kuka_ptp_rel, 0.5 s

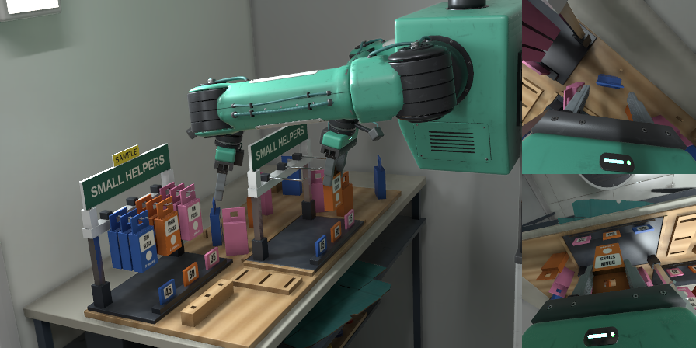R joints 78 32 -97 136 60 -93 -75, 391 -83 193, 24 -1 -97, 1 100 -1, 55. L joints 83 8 -100 74 72 -79 -82, 676 -14 155, 22 12 -97, 48 -88 0, 72. Torso joints 791. Base. Camera -272 1444 724, 47 -83 -29, -88 -47 -8

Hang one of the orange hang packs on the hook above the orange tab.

R: PTP_REL {A1 0.89, A2 -1.80, A3 -0.28, A4 -0.77, A5 0.47, A6 0.28, A7 0.64}
R: GRIP(53.9)
L: PTP_REL {A1 0.05, A2 0.06, A3 0.04, A4 0.07, A5 0.04, A6 -0.03, A7 -0.02}
